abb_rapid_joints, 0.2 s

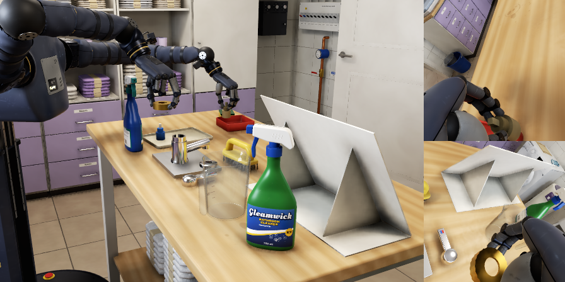R joints 129 45 -116 118 77 -81 93, 518 -202 1122, 0 0 -100, 93 -37 0, 47, tips 15 14 124, 24 76 126, 6 76 125, -10 43 56, -22 42 51. L joints 82 54 -81 70 92 -54 -11, 670 359 992, 0 -1 -100, -91 41 0, 16, tips 15 -31 124, 23 -62 125, 5 -62 125, -10 -42 56, -22 -41 51. Torso joints 711. Base. Camera 743 -1386 1382, -7 95 -30, 100 8 0
T_ROB_R: MoveAbsJ [128.8,45.2,-116.2,118.0,77.4,-80.6,92.8], vmax, fine, tool0;
T_ROB_R: g_MoveTo 46.6;
T_ROB_R: Set_thumb [14.7,14.1,124.4];
T_ROB_R: Set_index [23.8,75.8,125.5];
T_ROB_R: Set_middle [5.8,75.5,125.4];
T_ROB_R: Set_ring [-10.0,42.6,56.0];
T_ROB_R: Set_little [-21.9,42.0,50.6];
T_ROB_L: MoveAbsJ [81.9,54.0,-80.9,70.1,91.5,-54.3,-10.8], vmax, fine, tool0;
T_ROB_L: g_MoveTo 15.7;
T_ROB_L: Set_thumb [15.1,-31.4,123.8];
T_ROB_L: Set_index [23.3,-62.4,125.3];
T_ROB_L: Set_middle [5.4,-61.9,124.8];
T_ROB_L: Set_ring [-9.9,-42.0,56.2];
T_ROB_L: Set_little [-21.7,-41.1,50.8];
Set_torso [711.4];
Set_base [0.0,0.0,0.0];

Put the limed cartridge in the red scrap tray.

T_ROB_R: MoveAbsJ [128.9,45.2,-116.2,118.0,77.5,-80.7,92.7], vmax, fine, tool0;
T_ROB_R: g_MoveTo 32.0;
T_ROB_R: Set_thumb [16.1,36.5,120.5];
T_ROB_R: Set_index [22.6,63.9,123.5];
T_ROB_R: Set_middle [6.3,63.7,122.6];
T_ROB_R: Set_ring [-10.1,42.8,55.8];
T_ROB_R: Set_little [-21.6,42.1,50.5];
T_ROB_L: MoveAbsJ [81.3,52.5,-80.0,60.6,95.2,-54.5,-19.5], vmax, fine, tool0;
T_ROB_L: g_MoveTo 0.9;
T_ROB_L: Set_thumb [17.1,-50.9,116.9];
T_ROB_L: Set_index [21.6,-51.2,121.4];
T_ROB_L: Set_middle [5.3,-53.1,121.1];
T_ROB_L: Set_ring [-10.4,-41.5,56.7];
T_ROB_L: Set_little [-21.0,-40.4,51.4];
